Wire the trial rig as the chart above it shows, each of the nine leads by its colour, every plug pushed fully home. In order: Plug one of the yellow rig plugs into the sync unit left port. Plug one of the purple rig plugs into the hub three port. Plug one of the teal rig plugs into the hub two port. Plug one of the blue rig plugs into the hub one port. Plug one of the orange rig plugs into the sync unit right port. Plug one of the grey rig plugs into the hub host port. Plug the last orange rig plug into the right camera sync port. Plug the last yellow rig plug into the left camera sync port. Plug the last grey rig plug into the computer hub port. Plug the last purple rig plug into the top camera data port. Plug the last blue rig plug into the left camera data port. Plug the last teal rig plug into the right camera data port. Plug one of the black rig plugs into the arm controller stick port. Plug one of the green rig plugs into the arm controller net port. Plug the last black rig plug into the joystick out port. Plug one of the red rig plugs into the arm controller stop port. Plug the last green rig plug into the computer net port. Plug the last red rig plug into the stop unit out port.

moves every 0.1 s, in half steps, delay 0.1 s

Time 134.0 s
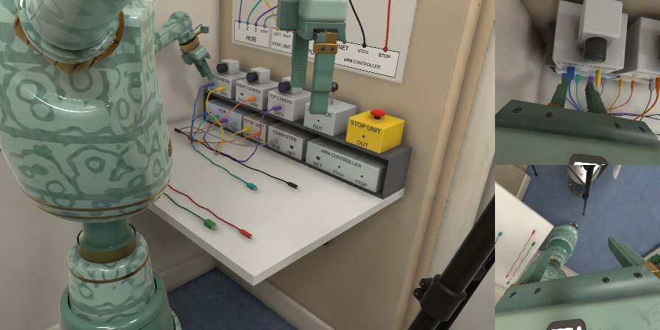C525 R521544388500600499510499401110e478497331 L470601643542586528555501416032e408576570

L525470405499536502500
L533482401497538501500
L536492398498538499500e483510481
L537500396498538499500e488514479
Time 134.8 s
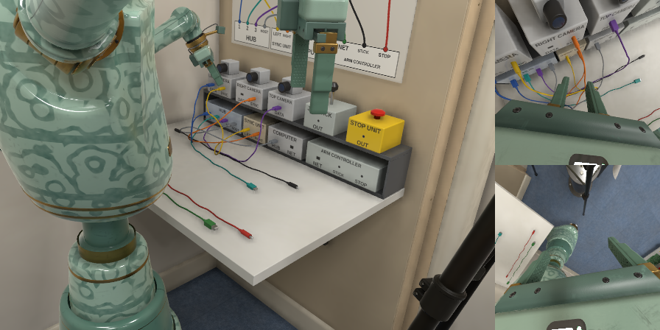C525 R521544388500600499510499401110e478497331 L485599599550587502502501400032e401580562

L534528398497536501500e507518481
L534532399497536501500e509520480
L533538401498536499500e512524477
L532544403498536499500e516526472
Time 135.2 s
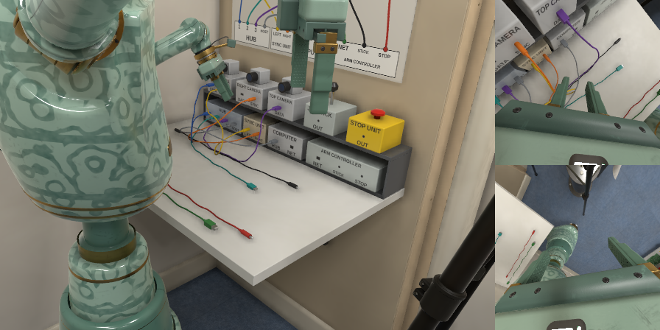C525 R521544388500600499510499401110e478497331 L491605580549587490479501402032e402583559

L531550407498534499500e520528469
L530554411500534500500e522528468
L526558414500532500500e523530464
L526562416498532499500e524528462
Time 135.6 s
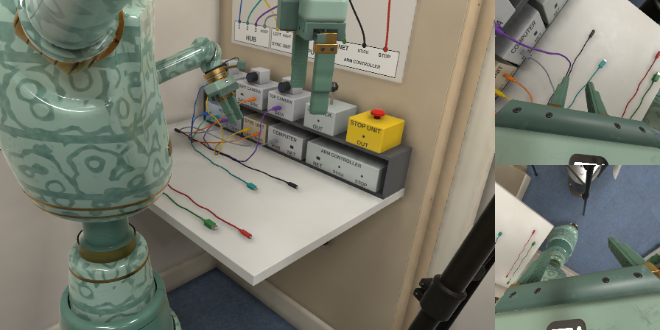C525 R521544388500600499510499401110e478497331 L499618557544587476451501413032e408591550

L526564420498532499500e529526461
L525568424500530500500e529526459
L523572428500530500500e531524460
L522576438500528500500e532520465
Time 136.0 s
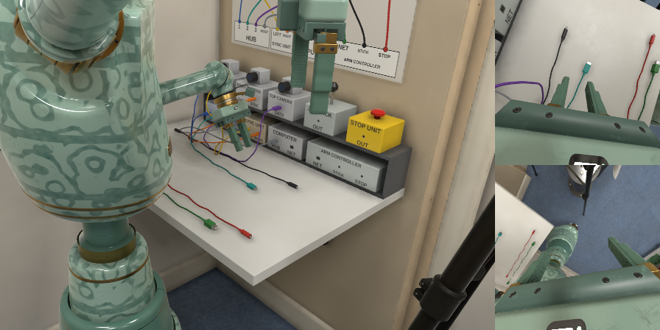C525 R521544388500600499510499401110e478497331 L505634540536587466432500427032e415596541

L521574448500526500500e530516468
L515562465500518500500
L507544479500512500500
L503524492
